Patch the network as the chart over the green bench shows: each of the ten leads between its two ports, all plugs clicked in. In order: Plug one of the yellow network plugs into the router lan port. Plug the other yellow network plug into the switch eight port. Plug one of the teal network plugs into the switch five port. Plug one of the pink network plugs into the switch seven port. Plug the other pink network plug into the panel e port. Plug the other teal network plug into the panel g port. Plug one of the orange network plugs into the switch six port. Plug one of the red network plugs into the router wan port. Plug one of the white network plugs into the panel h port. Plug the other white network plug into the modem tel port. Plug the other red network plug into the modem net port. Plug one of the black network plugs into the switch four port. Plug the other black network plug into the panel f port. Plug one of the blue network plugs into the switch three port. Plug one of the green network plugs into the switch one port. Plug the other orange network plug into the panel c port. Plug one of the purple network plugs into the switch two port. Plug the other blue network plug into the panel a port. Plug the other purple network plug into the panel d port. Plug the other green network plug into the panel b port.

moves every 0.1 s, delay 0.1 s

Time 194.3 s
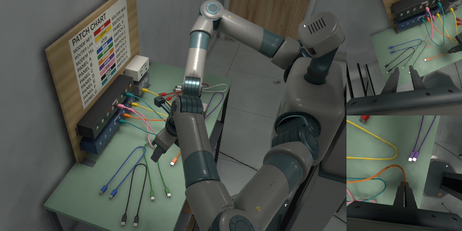C542 R527757501503600509595500468004e547649566 L494701419470593522559499581036e533654323

R505515505e498510503
R504508503
hold
R502501501
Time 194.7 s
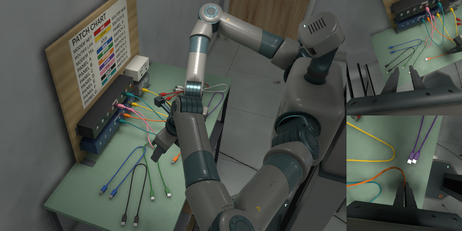C542 R529762502503600509595500468004e547651566 L494701419470593522559499581036e533653323

hold
hold
hold
R501499501500500500528
